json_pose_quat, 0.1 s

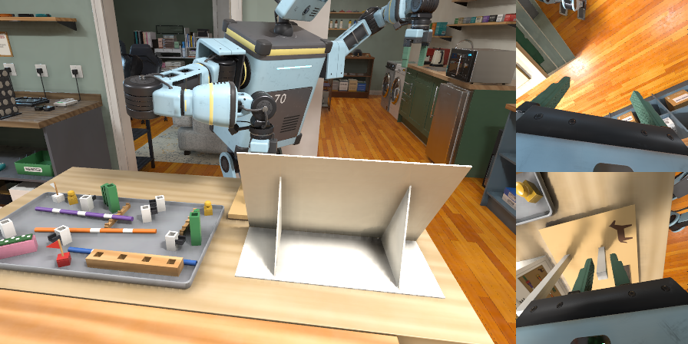R 335 -306 945, 0 0 -100, -70 71 0, 30. L 347 430 1230, 0 0 -100, 0 100 0, 110. Base. Camera 1022 -858 1339, -72 57 -40, 62 79 1
{"right": {"position": [0.335, -0.306, 0.945], "rotation": [0.002, 0.379, -0.926, -0.001], "gripper": 0.030}, "left": {"position": [0.347, 0.430, 1.230], "rotation": [0.000, 0.000, -1.000, 0.000], "gripper": 0.110}, "base": [0.000, 0.000, 0.000]}

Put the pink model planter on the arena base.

{"right": {"position": [0.335, -0.306, 0.979], "rotation": [0.001, 0.378, -0.926, 0.000]}}
